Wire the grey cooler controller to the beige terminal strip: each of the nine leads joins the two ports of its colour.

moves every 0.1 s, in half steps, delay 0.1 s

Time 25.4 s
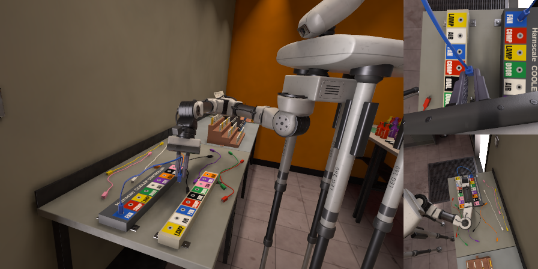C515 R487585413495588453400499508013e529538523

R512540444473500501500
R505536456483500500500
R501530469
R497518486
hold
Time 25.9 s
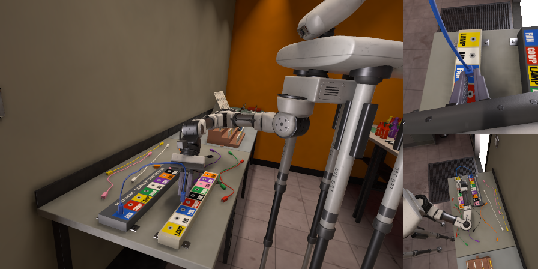C515 R490594400495577436400500508013e529553521

hold
R500500500
hold
hold
hold
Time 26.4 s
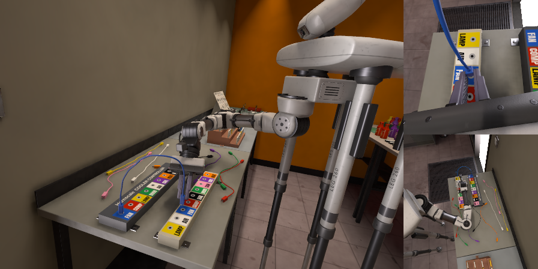C515 R490595400495577436400500508013e529553521

hold
hold
hold
hold
hold
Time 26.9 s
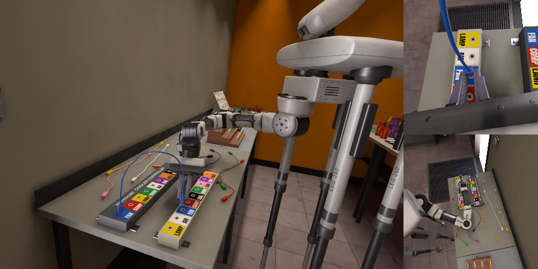C515 R490595400495577436400500508013e529553521

hold
R504506501499500501490
R507512502
R506514500
R501512499
R500512500
R500512500
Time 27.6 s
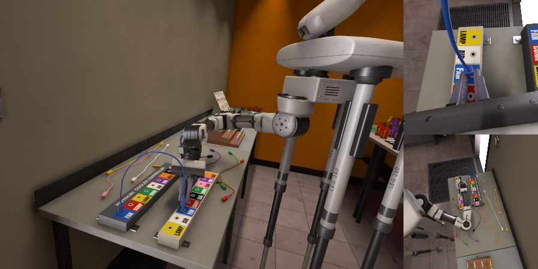C515 R491597400494576436400500508012e530555521

R500514500
R500518500
R500526500504500499500
R500532503507500499500
R500538503509500497500
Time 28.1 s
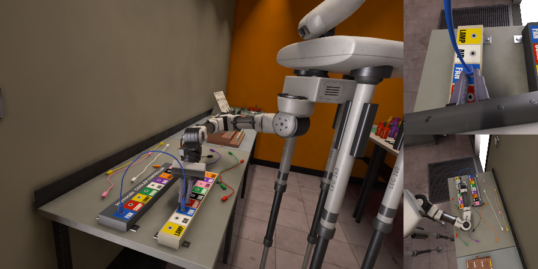C515 R491599400494575434400499508012e531557521

R500542503510500496500e489496491
R500542503
R499538501
R500522500510500496500
R500506500506500497500
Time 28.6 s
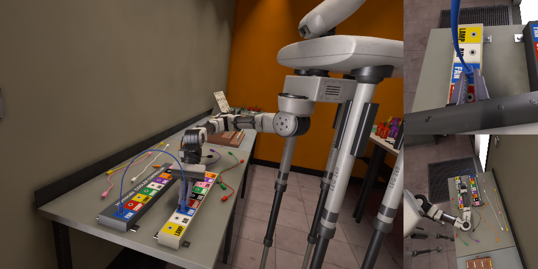C515 R491600400494575434400499508012e531557521

R500500500
R500496500
hold
hold
hold
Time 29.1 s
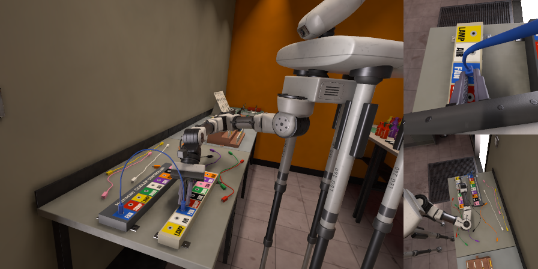C515 R491600399495577436400500508012e530556521

hold
hold
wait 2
R501504501
R501512501499500501510
R501508501
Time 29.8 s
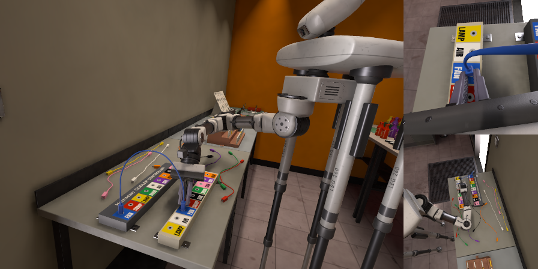C515 R491600399495577436400500508012e530556521

R501502501501500499520
hold
hold
hold
R500496503
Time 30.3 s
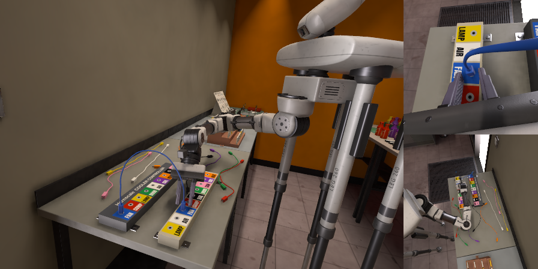C515 R491600400495577436400500508032e530557521

R500478517
R502456534e522476523
R505438548499504499500e536466535
R506434555499508493500e542464538
R503446547496516484500
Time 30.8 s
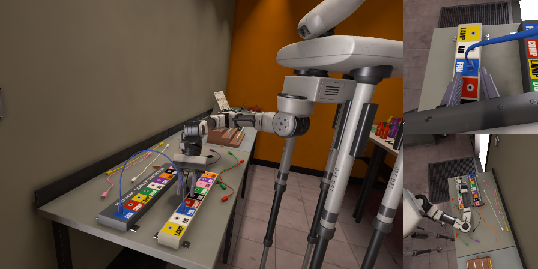C515 R492593405494577436400500509032e534552525

R502464531496524476500
R502476520496528473500
R501482518495528472500
R501484518495528472500
R500486517495530472500
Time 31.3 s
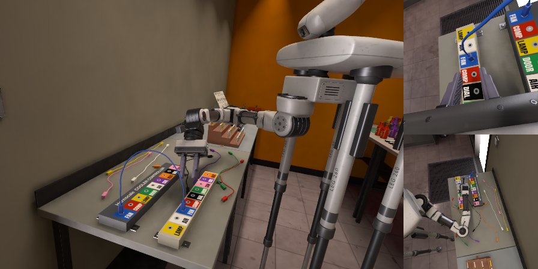C515 R492583414496576435406519528032e541548530

R500486517498530472500e514482512
R501486516496528470500e514482512
R501486518498528472500
R500488520496528473500
R500490523498528472500
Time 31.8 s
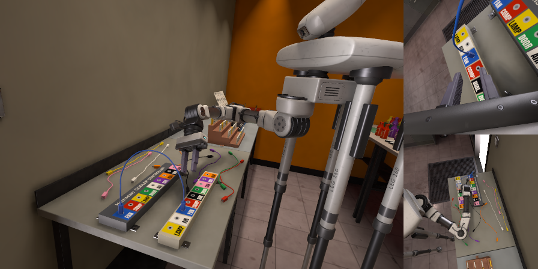C515 R492580418498574433424542549032e544545533

R501490521496528470500
R498492521496528470500
R498494521496528470500
R500494523498528472500e521484510
R501496521498528472500e521482510
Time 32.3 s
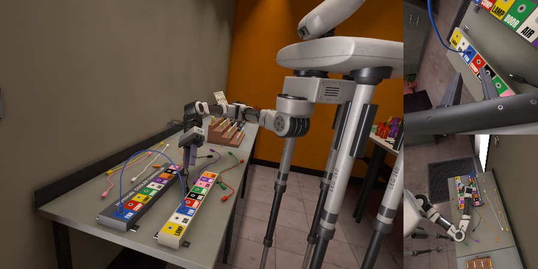C515 R492577424500573431451560564032e549543535

R500496523498528472500e521484510
R500500523498528469500e515486507
R498498524498528469500
R500500523499528470500
R500500523498526472500
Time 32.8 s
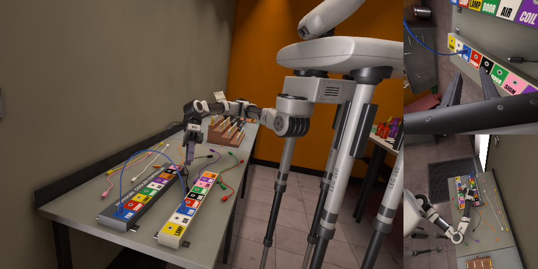C515 R492577429501571430485569571032e553539537

R501506521499526470500
R500510520498526469500
R500510520498528469500
R500512520499528470500
R501512518499526470500e511480503
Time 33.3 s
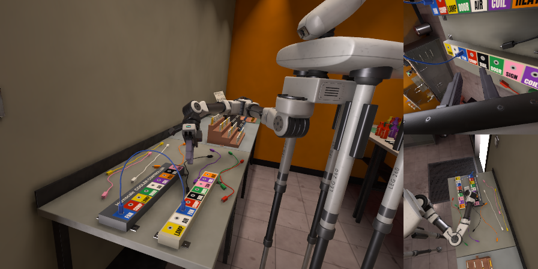C515 R492578435503570429521570569032e557537538

R500516517499526470500e506480500
R498518516501526469500e504488501
R500518514501526469500e503490500
R500518514499526470500
R501520513498526469500
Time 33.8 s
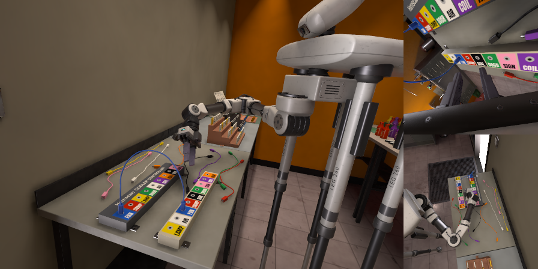C515 R492582439505569428553560560032e559533539

R500516511499526467500
R500520511501526469500
R500520511501526469500
R500520511501526469500
R500520508501526469500e493484496
